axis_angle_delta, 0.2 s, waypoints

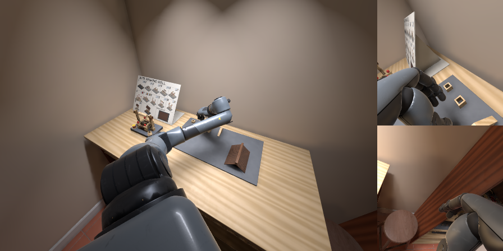R 541 -275 1140, 0 0 -100, 100 0 0, 96, tips 17 -13 122, 29 106 123, 6 107 125, -18 107 121. L 522 596 908, 20 13 -97, 34 -94 -6, 30, tips 16 -23 124, 26 -70 125, 6 -70 125, -13 -40 66. Base. Head 60 39. Camera 93 74 1399, 39 67 -63, 87 -50 0

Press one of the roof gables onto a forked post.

right position: 0.0 0.0 0.0; rotation: 0.87 0.48 0.11 0.1
left position: 3.1 -2.1 -1.4; rotation: 0.02 -0.27 0.96 6.7; thumb: 0.0 0.0 0.0; index: -0.1 0.0 0.0; middle: 0.0 0.0 0.0; ring: 0.0 0.0 0.0
base: 0.0 0.0 0.0
